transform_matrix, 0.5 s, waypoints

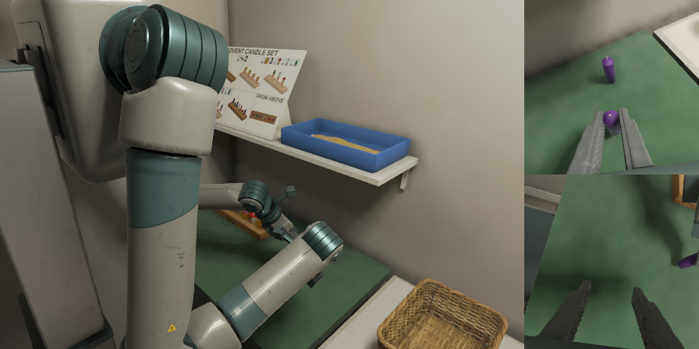R 336 -214 96, 18 47 -86, 98 1 20, 59. L 502 -116 94, 58 -20 -79, -33 -94 0, 21. Base. Camera -149 -649 705, 61 68 -41, 74 -67 0
right matrix: -0.101 0.979 0.178 0.336 0.883 0.005 0.469 -0.214 0.458 0.205 -0.865 0.096; gripper: 0.059
left matrix: 0.743 -0.330 0.582 0.502 -0.261 -0.944 -0.201 -0.116 0.616 -0.002 -0.788 0.094; gripper: 0.021
base: 0.000 0.000 0.000

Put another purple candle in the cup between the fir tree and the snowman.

right matrix: -0.101 0.979 0.179 0.336 0.883 0.006 0.469 -0.214 0.458 0.205 -0.865 0.097
left matrix: 0.779 0.180 0.601 0.480 0.142 -0.984 0.110 0.085 0.611 -0.001 -0.791 0.130; gripper: 0.015
